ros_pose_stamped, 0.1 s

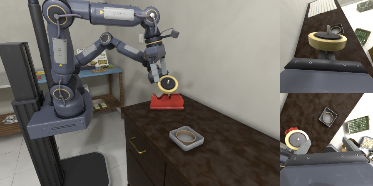R 463 -421 283, 19 -17 -97, -68 -74 0, 110. L 573 -289 165, 19 -81 -55, -95 -3 -30, 7. Base. Camera 171 -972 457, 31 87 -38, 94 -34 0
right_pose: {position: {x: 0.4626, y: -0.4209, z: 0.2830}, orientation: {x: 0.924, y: -0.360, z: 0.120, w: 0.048}}
right_gripper: {position: 0.1100}
left_pose: {position: {x: 0.5730, y: -0.2890, z: 0.1648}, orientation: {x: 0.580, y: -0.662, z: 0.419, w: 0.223}}
left_gripper: {position: 0.0072}
base: {forward: 0.0000, left: 0.0000, turn_left: 0.000}

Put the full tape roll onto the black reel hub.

right_pose: {position: {x: 0.4629, y: -0.4217, z: 0.2836}, orientation: {x: 0.924, y: -0.360, z: 0.120, w: 0.048}}
left_pose: {position: {x: 0.5861, y: -0.2723, z: 0.1616}, orientation: {x: 0.582, y: -0.698, z: 0.387, w: 0.156}}
left_gripper: {position: 0.0004}
base: {forward: 0.0001, left: -0.0001, turn_left: 0.000}
